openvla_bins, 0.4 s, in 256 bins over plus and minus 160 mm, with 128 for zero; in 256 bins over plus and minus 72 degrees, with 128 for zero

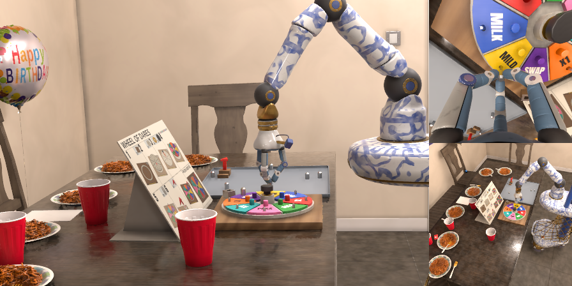R 167 106 2085, 5 99 16, -99 7 -11, 9, tips 0 -11 146, 11 7 145, -11 6 146. Base. Camera 1292, -5 -99 -16

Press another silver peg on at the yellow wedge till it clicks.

128 131 127 128 128 129 10 128 129 128 127 128 127 129 127 127 128 128 128
